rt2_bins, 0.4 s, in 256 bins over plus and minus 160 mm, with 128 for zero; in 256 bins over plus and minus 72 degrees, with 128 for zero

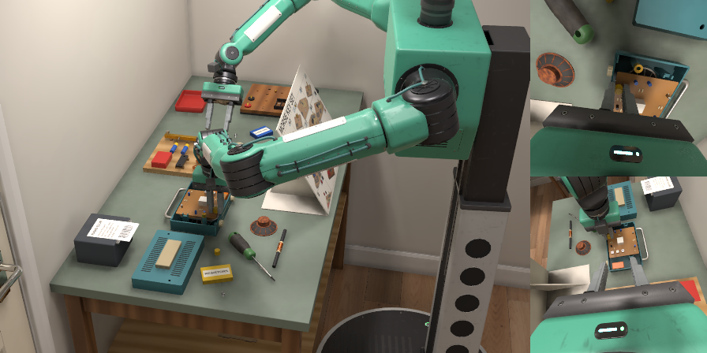R 595 -160 207, 8 70 -71, 99 -11 1, 42. L 577 16 51, 1 0 -100, 99 -11 1, 14. Base. Camera 278 1639 1245, 8 -83 -55, -100 -10 0

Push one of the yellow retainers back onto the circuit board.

0 129 128 128 128 128 128 158 129 127 139 128 128 128 255 128 128 128
